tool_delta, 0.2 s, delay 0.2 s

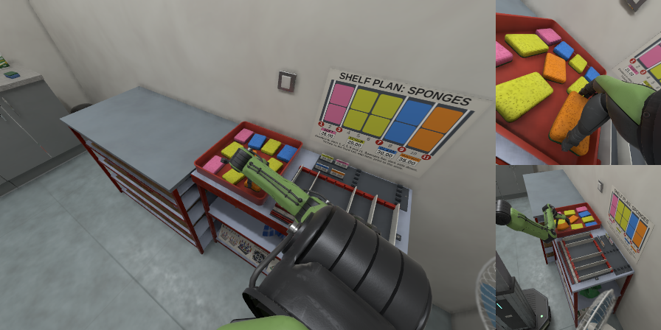R 35 642 555, 8 100 -2, 48 -2 87, 96, tips 15 -9 124, 21 104 125, 4 105 126, -13 102 121. Base. Head -49 46. Camera 716, 0 72 70, 100 0 0

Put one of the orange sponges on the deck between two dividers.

R497501465499495501498t500503501i500499500m500498500r500497500 E500500
